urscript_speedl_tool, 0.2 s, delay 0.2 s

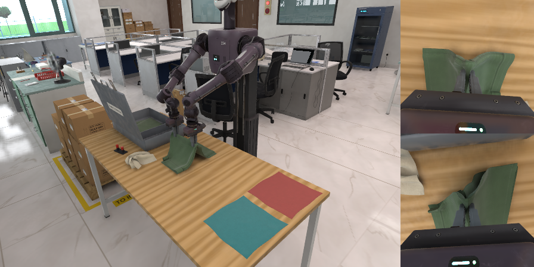R -198 745 1507, 0 100 0, 77 0 64, 9. L -78 746 1366, 0 100 0, -76 0 -65, 8. Base. Camera 1674, -2 44 90, 100 5 0

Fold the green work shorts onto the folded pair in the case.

speedl(in_tool([0.000, -0.007, -0.100, 0.12, 0.02, 0.00]), a=5) # right
rq_move(240) # right
speedl(in_tool([0.003, 0.005, -0.101, -0.12, 0.02, -0.01]), a=5) # left
rq_move(239) # left
set_base([0.000, 0.000, 0.00])
